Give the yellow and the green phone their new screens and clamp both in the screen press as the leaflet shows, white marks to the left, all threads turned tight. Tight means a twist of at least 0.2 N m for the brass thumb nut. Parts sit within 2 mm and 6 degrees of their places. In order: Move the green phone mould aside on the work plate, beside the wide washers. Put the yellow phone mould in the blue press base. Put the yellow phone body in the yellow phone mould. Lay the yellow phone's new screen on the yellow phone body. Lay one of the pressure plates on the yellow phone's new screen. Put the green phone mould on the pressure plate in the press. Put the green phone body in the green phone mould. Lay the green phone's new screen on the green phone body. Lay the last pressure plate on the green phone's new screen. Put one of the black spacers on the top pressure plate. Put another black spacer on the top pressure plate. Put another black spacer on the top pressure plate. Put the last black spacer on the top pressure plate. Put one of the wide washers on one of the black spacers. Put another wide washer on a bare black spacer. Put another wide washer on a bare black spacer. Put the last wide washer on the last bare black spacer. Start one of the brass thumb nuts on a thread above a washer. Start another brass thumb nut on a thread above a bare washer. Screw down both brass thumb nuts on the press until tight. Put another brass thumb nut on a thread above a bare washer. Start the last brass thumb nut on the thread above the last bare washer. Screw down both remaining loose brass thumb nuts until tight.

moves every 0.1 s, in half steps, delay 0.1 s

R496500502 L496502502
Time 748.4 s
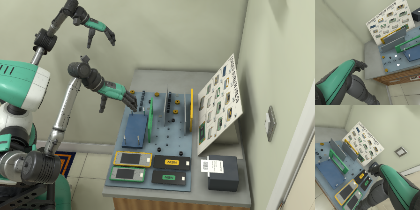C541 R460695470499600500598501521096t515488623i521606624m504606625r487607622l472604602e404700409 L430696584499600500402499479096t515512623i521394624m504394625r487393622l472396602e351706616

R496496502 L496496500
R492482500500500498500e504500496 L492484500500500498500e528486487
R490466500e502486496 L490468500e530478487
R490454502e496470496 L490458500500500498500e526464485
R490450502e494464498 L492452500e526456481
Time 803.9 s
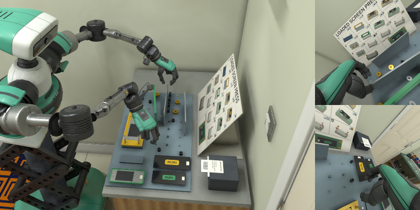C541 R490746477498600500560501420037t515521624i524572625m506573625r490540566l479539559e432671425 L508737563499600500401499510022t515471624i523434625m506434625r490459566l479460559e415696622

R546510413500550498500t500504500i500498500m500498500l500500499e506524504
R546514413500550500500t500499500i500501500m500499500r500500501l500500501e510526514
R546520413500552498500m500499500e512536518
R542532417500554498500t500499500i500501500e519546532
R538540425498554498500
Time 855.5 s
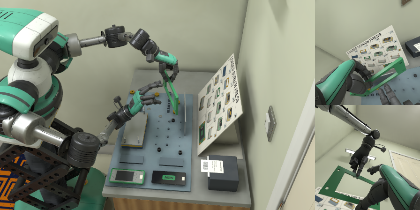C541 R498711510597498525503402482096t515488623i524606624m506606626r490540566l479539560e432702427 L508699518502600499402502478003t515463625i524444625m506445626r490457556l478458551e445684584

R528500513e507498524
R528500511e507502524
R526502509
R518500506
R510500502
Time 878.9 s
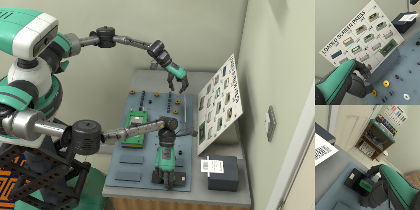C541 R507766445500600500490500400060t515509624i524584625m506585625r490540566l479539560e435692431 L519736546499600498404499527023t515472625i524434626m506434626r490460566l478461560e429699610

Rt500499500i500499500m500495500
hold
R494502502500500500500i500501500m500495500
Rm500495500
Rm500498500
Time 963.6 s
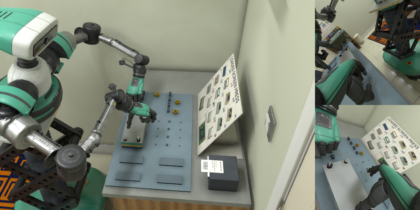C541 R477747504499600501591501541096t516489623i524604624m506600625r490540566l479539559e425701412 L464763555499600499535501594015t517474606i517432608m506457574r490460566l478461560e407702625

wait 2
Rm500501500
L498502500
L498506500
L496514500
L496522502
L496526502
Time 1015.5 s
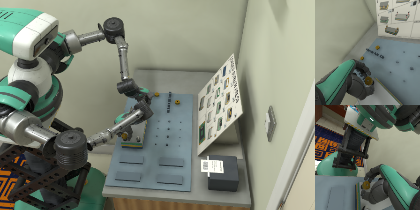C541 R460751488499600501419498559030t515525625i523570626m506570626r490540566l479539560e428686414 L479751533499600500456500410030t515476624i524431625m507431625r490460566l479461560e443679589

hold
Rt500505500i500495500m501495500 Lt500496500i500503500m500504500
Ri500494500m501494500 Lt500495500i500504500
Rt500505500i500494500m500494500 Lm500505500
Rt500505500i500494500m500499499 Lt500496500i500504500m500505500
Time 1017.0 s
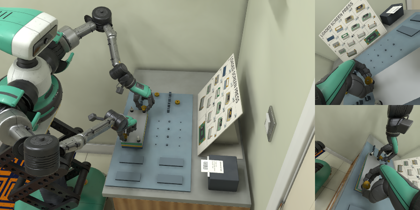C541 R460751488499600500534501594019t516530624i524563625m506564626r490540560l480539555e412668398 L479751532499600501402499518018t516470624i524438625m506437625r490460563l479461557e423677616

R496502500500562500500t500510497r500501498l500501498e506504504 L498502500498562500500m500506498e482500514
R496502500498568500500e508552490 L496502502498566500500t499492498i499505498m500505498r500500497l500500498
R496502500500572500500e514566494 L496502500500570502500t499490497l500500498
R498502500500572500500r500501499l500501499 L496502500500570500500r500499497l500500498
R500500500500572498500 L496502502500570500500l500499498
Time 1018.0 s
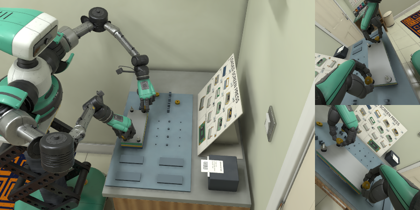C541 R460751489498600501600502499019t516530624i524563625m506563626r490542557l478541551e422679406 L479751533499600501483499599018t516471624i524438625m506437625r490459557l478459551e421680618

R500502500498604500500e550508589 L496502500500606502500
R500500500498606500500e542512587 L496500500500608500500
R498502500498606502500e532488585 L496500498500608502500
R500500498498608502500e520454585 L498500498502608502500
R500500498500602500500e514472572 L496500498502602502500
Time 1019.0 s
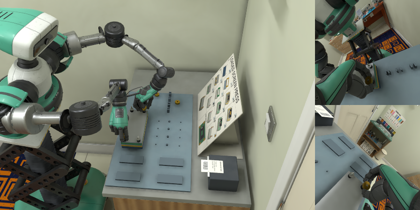C541 R460752489499600501500501400019t514529624i524562625m507564626r490543556l478541551e436675439 L479751533499600499598502518018t516471624i524438626m506437625r490458556l478458551e443685589

R498498500502534498500e474412579 L496500500502534500500
R498500498500546500500e468432591 L496500498502548500500
R496500496500566502500e463448611 L496500498502568498500
R498498498500572500500e469476601 L496500498502574498500
R500498498502546500500e488502556 L496500498504548500500
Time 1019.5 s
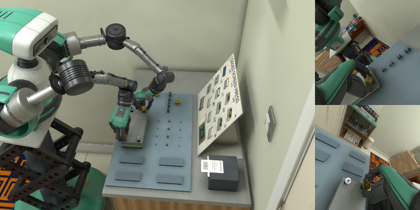C541 R460752488499600500453500411019t515529624i524562625m507564626r490543556l478541551e425648467 L479751533499600498595501470018t515471624i524438626m506437625r490457556l478458551e446683581

L496500498504518500500
hold
hold
Rt503508498i499496499m499495498 Lt499493498i500504499m500504499
R496500498500492500500t501502500i500499500m500498500 L496500498502494498500t500498500i500501500m500501500
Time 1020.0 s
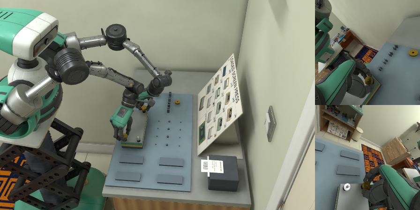C541 R460752488499600501442500419019t514530624i524563625m507565626r490543556l478541551e424647469 L479751533499600499590501457018t515471624i524438626m506437625r490457556l478458551e446683580

R496502498500458500500t500499500i500501500m500501500e517516476 L496500498502458500500t500501500i500499500m500499500
R494502498500418500500t500499500i500501500e527520445 L494500500502418500500t500502500i499499500m500499500
R496504498500396502500t500498500i500502500m500502500e530524425 L496502500502398500500t500502500i499498500m500498500
R496502500500392500500t499498500i500503500m500503500e530532417 L496502502500394500500t500502500i500498500m500497500
R494502500500392500500t499497500i500504500m500504500e530544409 L494500502500392500500t500503500i500496500m500496500
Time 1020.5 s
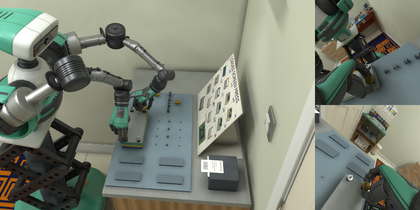C541 R461752488498600501498501400025t515526624i524565625m507566626r490543556l478541551e426648459 L479751532499600500599501514023t515473625i524435626m506435625r490457556l478458551e444685586

R492502500500392500500e525554395 L494500502502392500500
R494502500500394500500e517564386 L496500502502392500500i500497500r500502502l500501501e462500563
R496502500502394498500t500500499i500502500r500498502l500499501e501548394 L496502502500394498500r501503504l501502505
R496504500502394498500t501500500r500499504l500499503 L496502502500394498500m500499500r500502506l500501504
R492502500502394498500m500500499r500497504l500499503 L494500502500394498500l500501503
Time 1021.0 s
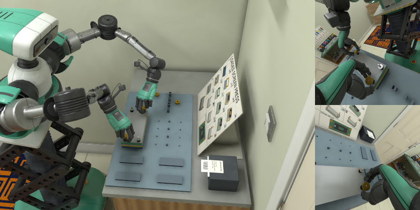C541 R460752488498600501582502442030t514524624i524569625m507570626r490542557l478541551e429658433 L480751532499600500543500590030t515476624i524431626m506431625r490460559l478460554e433684607

R492500500500398498500r500499506l501499506e462494419 L494500502500400500500l501502503e457486541
R494500498500406500500 L494502500500406498500r500500502l501502503
R496502498502414500500r500500504l500500503e464532417 L496502500500414498500r500500502
R496502498502422500500l500500502e466550413 L496500500500424498500r500500502
R496502498502426500500r500500502 L496500498502430500500r500500502l500499501
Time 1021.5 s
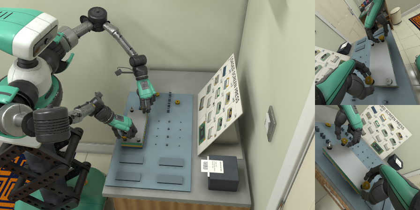C541 R460751488498600500597502524031t515524624i524569625m507570625r490540564l478540558e420658412 L479751533498600500459500591030t515476625i524431626m506431625r490460564l479462558e419680619

R496504498502432500500 L494502498502434500500r500500502
R498500500502438500500 L496502500500440498500l500499501
R496502500502442500500r500500501l500500501 L496502502500444498500
R492504500502444500500 L496502500500444500500
R494502500502450500500e511478528 L498500498500448500500
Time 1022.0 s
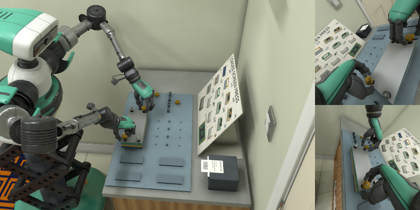C541 R459751488498600500567502574031t515524624i524569625m507570625r490540566l478539559e413659403 L479751533499600500416499555030t515476625i524431626m506431626r490460566l478461559e418678620

R500500500502456498500e512518502 L498502498500454500500
R498502502500458498500e513570474 L498500498500458500500
R494504500500458500500 L496502500502458500500
R496504498500458500500 L496502500502458500500
R496500500500442500500e515608480 L498500500502444500500
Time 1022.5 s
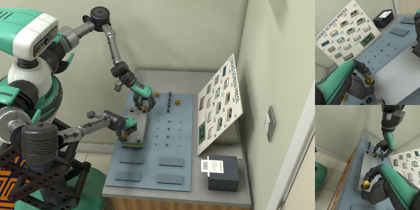C541 R460751488499600500533500595031t515524624i524569625m507570625r490540566l478540560e413664400 L479751532499600500401499516030t515476625i524431626m506431625r490460566l478461559e423678616

R496502500500420500500 L496502500500420500500
R498504496502404502500 L498502498500402500500e572496412
R498502500502394500500 L498504500502396500500
R498500502502392500500 L500502500502394500500
R498500502500392500500e566522590 L498502500502392502500e550522411
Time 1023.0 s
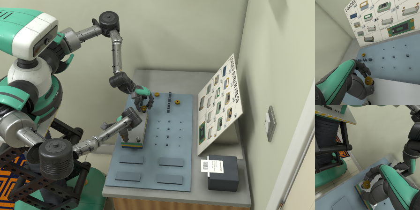C541 R460751488499600501447499585031t515524624i524569625m507570625r490540566l478540560e422685405 L480751532499600499426499433030t515476625i524431626m506431626r490460566l478461559e439678596

R498500502500416500500 L496500500502416502500
R498500502498458498500 L494500500502458502500
R496502500498488498500
hold
R496502500498500500500
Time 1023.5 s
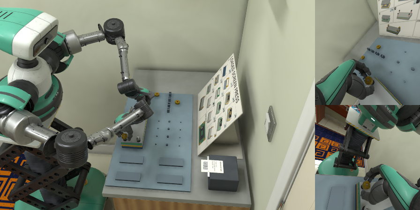C541 R460751488499600501419499558031t515524624i524569625m507570625r490540566l478540560e428686414 L479751532498600500457500410030t515476625i524431626m506431626r490460566l478461559e443680588

hold
hold
L498500500
L498500500
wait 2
Rt500505500i500495500m500495500 L498502502t500494500i500507500m500505500
L498502502498500500500
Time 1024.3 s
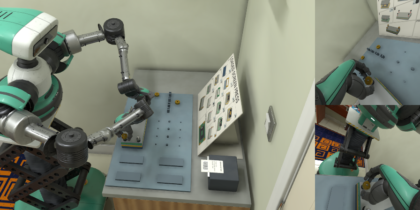C541 R460751488499600500419499558031t515524624i524569625m507570625r490540566l478540560e428686414 L479751532498600500456500410030t515476625i524431626m506431625r490460566l478461559e443680588

Rt500505500i500494500m500495500 Li500508499m500505500
R498502500500506500500t500504500i500494500 L496500500500506498500t500500499i500508499m500505500
R498502500500544500500t500499500i500494500m499500500 L496500500500544498500i500503500m501506500
R496502498498584498500t500503499i499498499m500498499e467494449 L498500500500584500500t500496499i499502499m500501499e477484545
R496502498498602498500t500507498i498497498m500496498r500500498l501500498 L496500498500602500500t500490498i499503498m500501498r500500499l501500499
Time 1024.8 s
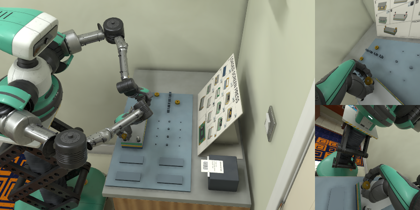C541 R460751488499600500427499568021t515529625i525563626m506566626r490540566l478540560e427686411 L480752533499600500445499416020t515473624i525439626m506437626r490460566l478461559e442679591

R498500498500606498500t501512497i498495498m500494498r500500497e455480445 L496500498500606500500t501486497i499505498m500503498r500500497l501500497
R498500500502604500500t501510497i499494498l501500497 L496500500498604500500t500487497i499507498m500505498
R498500500500600498500r500500497e467450475 L496500502498600500500t500489497m500506498r500500497e444502570
R498500500500586498500m500494498r500500497l501500498e482436494 L498500502498586498500r500500497l501499498
R498500500500570498500r500500497l500500498 L498500502498570498500l501499498
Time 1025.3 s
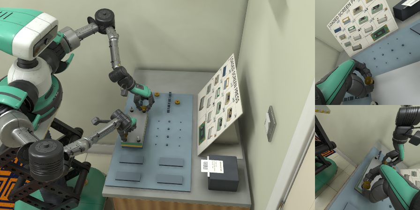C541 R460751488499600499519501598019t515531624i524563625m506565625r490540563l479540557e413673397 L479752532498600501400498502018t516470624i524438626m506436625r490460562l479461556e426677613

R498500500500562500500t501508498r500500497l500500498 L498500502498562498500t499489497r500500497l500499498
R498500500500562500500e506496508 L498500502498560500500
R496502500498566500500m499494498r500501497l500501498 L498500502500564500500r500499497l500500498
R498502500500570500500e512564492 L498502502500568500500
R498502500500572498500e520568501 L498502502498570500500r500499498l500499498
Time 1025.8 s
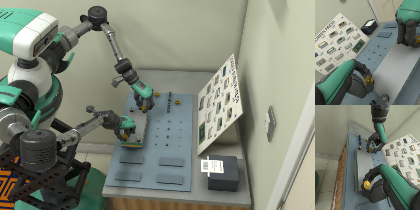C541 R459751488498600500566501576019t515531624i524563625m506565625r490540559l479540554e412669397 L479751532498600501415498553018t516470624i524438626m506436625r490460559l479460553e419678619

R500500500500572498500r499501498l500501498 L498500502498570500500
R500500500498572500500 L500500502498572500500
R500500500498574500500 L500502502500574502500r500499499l500499499
R498502500498580500500t500510497m500496498r500502499e552508557 L500500502500580502500
R500502500498586500500 L498500502498586500500
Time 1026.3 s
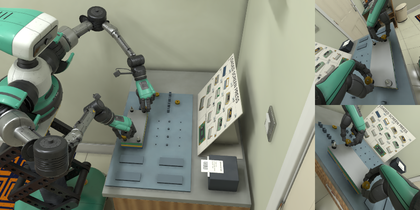C541 R460751489498600501598502519019t516530624i524563625m506564625r490542556l478541551e419679402 L479751533499600501465499594018t516470624i525438626m506436625r490459557l478458551e419679619

R500502500498594500500e556506583 L498500500496594500500t498490498r499499499
R500502500498602500500e552508589 L500500500498602502500
R500500500498606500500e544516587 L500500500500608502500
R500500498498608502500e534498587 L500500500500608502500
R498502498498606502500i499497499m500497499e524464587 L498500498500608502500
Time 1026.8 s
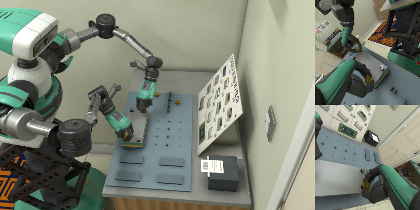C541 R460752489499600502577502437019t514529624i524562625m506563624r490543556l478541551e432681422 L479751533499600500550500587018t516470624i525438626m506436625r490458556l478458551e432684608

R500500498498604500500e516462578 L498500498500606502500
R500500498498582500500 L498500498500582502500
R498500498500554502500 L498498498500552502500
R498500498500538502500e504508518 L498498498500536500500
R494502502500530502500t502509498e499462538 L496500498502532500500
